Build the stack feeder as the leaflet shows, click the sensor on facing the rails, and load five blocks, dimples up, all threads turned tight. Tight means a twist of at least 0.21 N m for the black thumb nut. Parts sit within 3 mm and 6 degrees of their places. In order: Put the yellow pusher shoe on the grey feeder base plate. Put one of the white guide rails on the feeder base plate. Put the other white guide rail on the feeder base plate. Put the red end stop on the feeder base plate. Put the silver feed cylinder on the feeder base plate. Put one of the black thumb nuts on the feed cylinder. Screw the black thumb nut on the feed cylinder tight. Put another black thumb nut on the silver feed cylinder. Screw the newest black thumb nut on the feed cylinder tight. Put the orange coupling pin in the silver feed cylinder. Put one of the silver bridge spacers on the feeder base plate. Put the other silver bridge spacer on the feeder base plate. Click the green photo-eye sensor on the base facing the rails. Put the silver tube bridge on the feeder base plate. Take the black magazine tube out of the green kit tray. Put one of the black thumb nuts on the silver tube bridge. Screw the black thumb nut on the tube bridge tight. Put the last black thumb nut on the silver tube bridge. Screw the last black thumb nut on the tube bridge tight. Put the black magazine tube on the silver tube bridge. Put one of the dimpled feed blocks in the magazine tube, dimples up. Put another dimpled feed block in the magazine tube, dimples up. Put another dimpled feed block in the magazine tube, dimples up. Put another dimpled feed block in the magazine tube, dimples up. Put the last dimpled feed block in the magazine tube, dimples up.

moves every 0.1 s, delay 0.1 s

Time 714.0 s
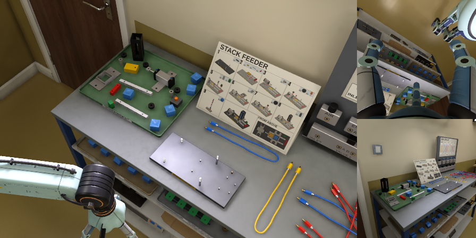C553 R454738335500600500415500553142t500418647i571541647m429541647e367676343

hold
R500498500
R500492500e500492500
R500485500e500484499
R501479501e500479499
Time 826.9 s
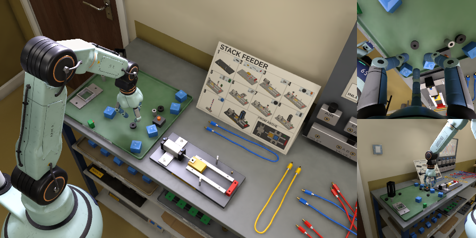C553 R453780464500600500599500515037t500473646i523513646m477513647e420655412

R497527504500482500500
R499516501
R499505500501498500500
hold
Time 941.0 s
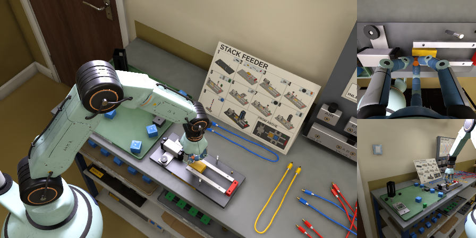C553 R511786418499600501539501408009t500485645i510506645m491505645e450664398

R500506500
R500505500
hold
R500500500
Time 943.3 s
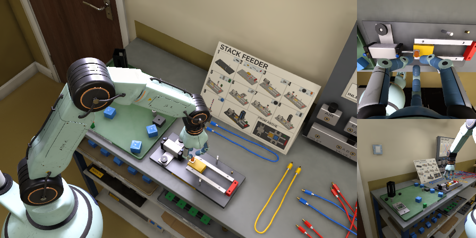C553 R510770420500600501544501410018t500482644i515509645m486508646e442658396

R477462527499489500500t500497502i504502501m496503501
R468478538500489500500t500497502
R463491543500489500500m498501501
R462497544500490501500
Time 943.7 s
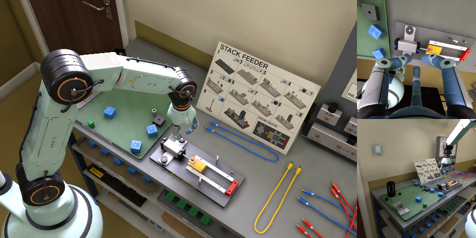C553 R499759432500600500557500418026t500479646i518510646m482511646e432654396

R462500544500490501500
R462501545501489501500
R461501545501489501500
R461500545501489500500t500499500
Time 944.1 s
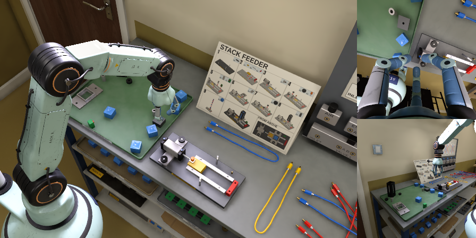C553 R482759452500600500570500428027t500479646i518510646m481511647e426653401

R461500545501489500500
R462501544500489501500
R462501545500489501500
R462500545501489501500
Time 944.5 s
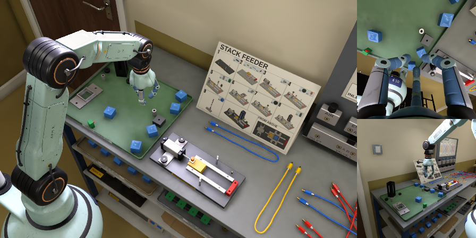C553 R465759472500600499581499441027t500478646i519510646m481511647e421654408

R461500545501489501500
R461500545501489500500
R462501545501489500500
R462501545501489501500
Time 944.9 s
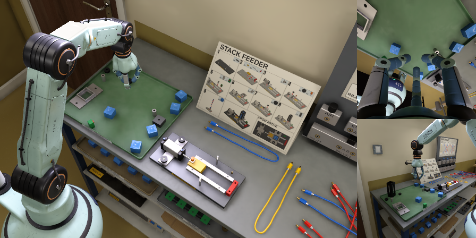C553 R448759492501600499590499456027t500478646i519510646m481511647e417658418

R462500544500490501500
R462500544500490500500
R461501545501489500500
R462504544501489500500
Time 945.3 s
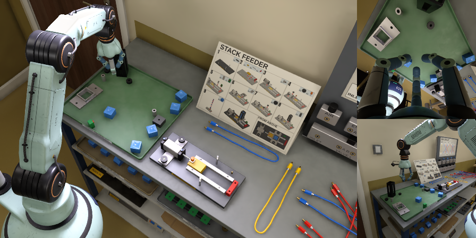C553 R428759514501600499596499473027t500478646i519510646m481511647e411667434

R465513541501489501500
R468524537501489501500
R478538527501489500500
R488547514500490500500
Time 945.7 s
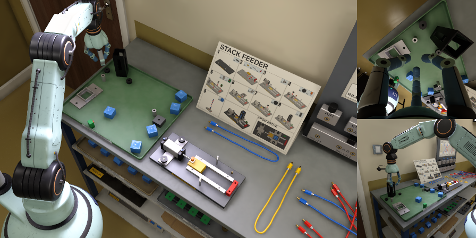C553 R416766529500600499599500488027t500478646i519510646m481511647e407677445

R496544506501493500500
R500534502501497500500
R501518499
hold
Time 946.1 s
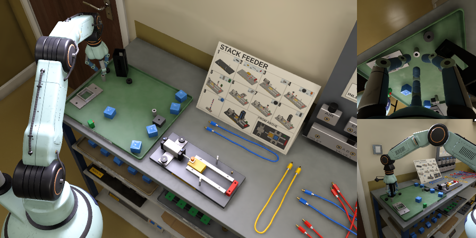C553 R414784531501600499600499496027t500478646i519510646m481511647e406687452

hold
R500500500
hold
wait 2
R500507501500499501500
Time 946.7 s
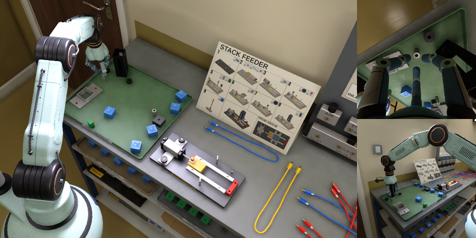C553 R414784531500600500600500496027t500478646i519510646m481511647e406687452

R500515501
R501520501
R500520500
R500516500
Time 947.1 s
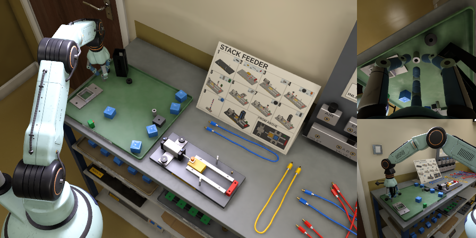C553 R414792531500600499600500497027t500478646i519510646m481511647e406690454

R500509500
R500503500
R500501500
hold
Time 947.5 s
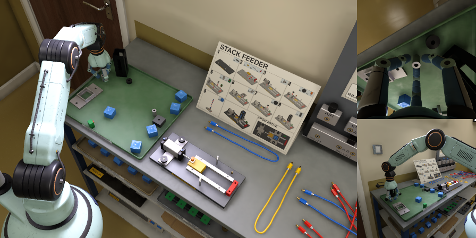C553 R414794531500600500600500497027t500478646i519510646m481511647e406692455

hold
Rt500504500i496498500m504498500
hold
Rt500504500i496498500m505497500
Rt500504500i496498500m505497500
Rt500504500i496498500m505497500
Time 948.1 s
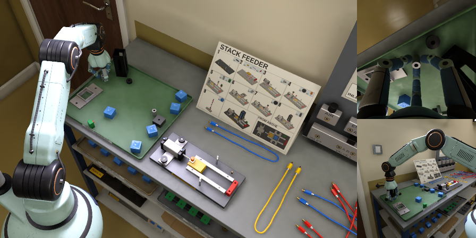C553 R414794531500600500600500497020t500482646i515509646m485509647e406692455

Rt500504500i496498500m505497500
Rt500501500i498499499m503498499
Rt500505497i493496496m508495495
Rt500509495i488493493m513493492
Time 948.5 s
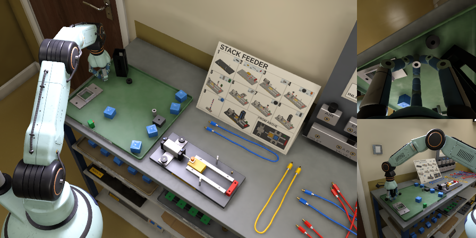C553 R414794531500600500600500497014t500484647i513507647m488507647e406692455

Rt500511494i486492492m514492491
Rt500510495m513493492
hold
hold
R500475500
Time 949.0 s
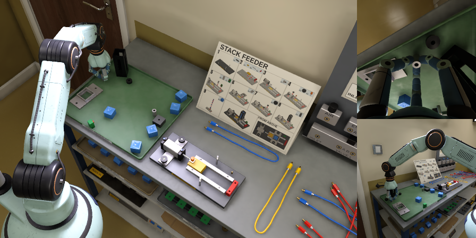C553 R414794531500600500600500497012t500485646i513507646m489506646e406692455

R501450499
R503441496
R507444492
R519454483500501500500
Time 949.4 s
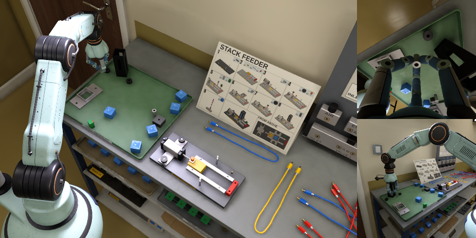C553 R415777531500600500600500497012t500485646i513507646m489506646e406684450

R530466473
R538481465499501500500
R542492461499501500500
R543498461499501500500
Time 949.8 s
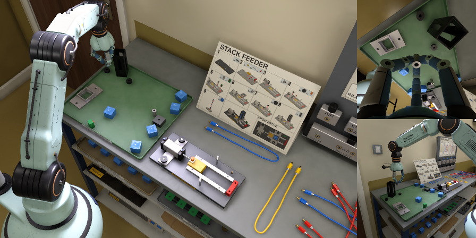C553 R426762520500600500600500496012t500485646i513507646m489506646e411671438

R543500461499501500500
R543501460
R543500460500501499500
R544500460
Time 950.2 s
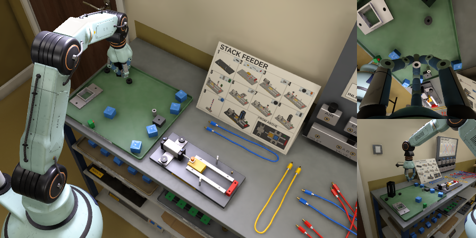C553 R445761502499600500600501495012t500485646i513507646m489506646e418664427

R542500461499501500500
R542500461499501500500
R543500461
R543500460499501499500
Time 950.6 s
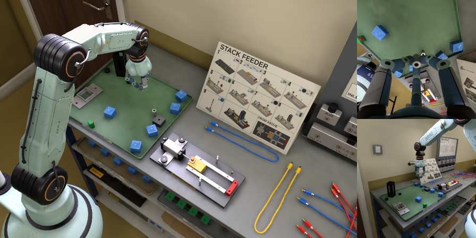C553 R464761485499600501600501493012t500485646i513507646m489506646e424659418

R543500460
R542500461
R543500461500501499500
R544500461
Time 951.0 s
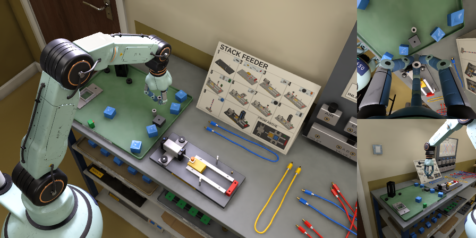C553 R483761467499600500600501492012t500485646i513507646m489506646e430658411

R543501461499501500500
R542501461499501500500i487491492m511495494
R543500461499501499500t500508496i489492493m509496495
R542500461499501499500t500509496i488491492m511495494
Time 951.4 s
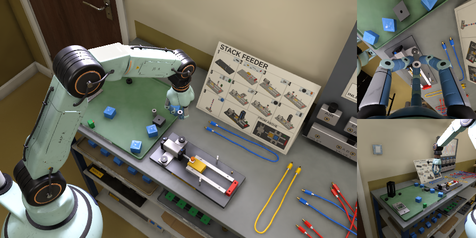C553 R503761449499600501600501490012t500485646i512508646m490506646e438660406

R543500460t500508497i489491493m509496495
R544500460500501499500t500509496i487491492m511495494
R542503462t500508496i488492493m509496495
R537514466t500509496i487491492m510495495
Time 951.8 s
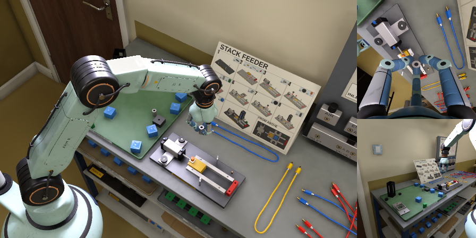C553 R522761432499600501599501489012t500485646i513507646m490506646e448664401

R530525472499501500500t500508496i488492493m509496496
R518531484t501509496i487491492m510496495
R507530494t501508496i488492493m509496495
R501517499t501509495i487491492m510495494
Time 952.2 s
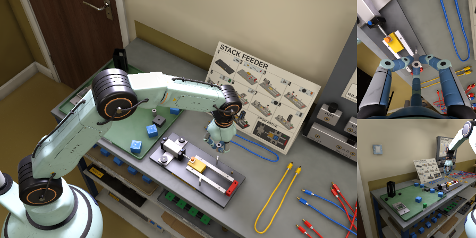C553 R535772419499600500599501488012t500485646i513507646m490506646e460673398

R499505500t501508496i489491493m509496495
Rt501507497i490492494m506498497
hold
Ri490493494
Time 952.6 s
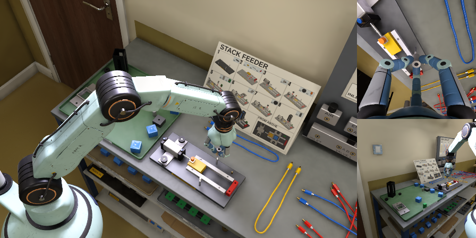C553 R535775419499600500599501488012t500485646i513507646m490506646e460673398

Rt501507497
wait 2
R500501499
R499502498501500500500
R499503498
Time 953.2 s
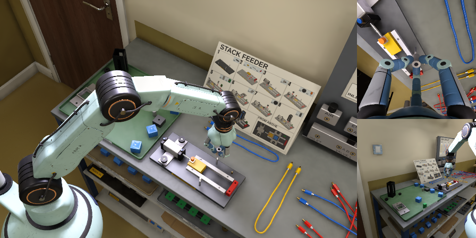C553 R535775419500600500599500488012t500484646i513507646m489506646e460673398

R500504498
R500505499
R500506500
R500506500
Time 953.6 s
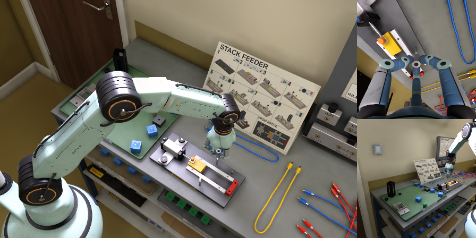C553 R534777418499600501599501488012t500484646i513507646m489506646e460673398

R500505500t501507497m505498498
R500505500
R500506500
R500506500
